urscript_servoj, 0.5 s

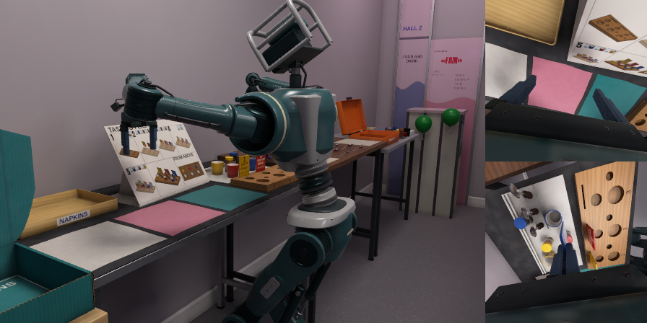R joints 116 73 -98 103 -79 104 125, 407 -386 1057, 0 0 -100, -100 7 0, 3. L joints 110 55 -97 101 -76 98 -133, 452 268 1044, 0 0 -100, 0 -100 0, 110. Torso joints 366. Base. Camera -527 1252 1263, 51 -84 -19, -86 -52 0
servoj([2.0235, 1.2771, -1.7097, 1.8047, -1.3702, 1.8236, 2.1866]) # right
rq_move(247) # right
servoj([1.9270, 0.9551, -1.6845, 1.7642, -1.3340, 1.7055, -2.3280]) # left
rq_move(0) # left
set_torso([0.366])
set_base([0.000, 0.000, 0.0000])

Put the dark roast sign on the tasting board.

servoj([2.0248, 1.5065, -1.6878, 1.9194, -1.4191, 1.8790, 2.0801]) # right
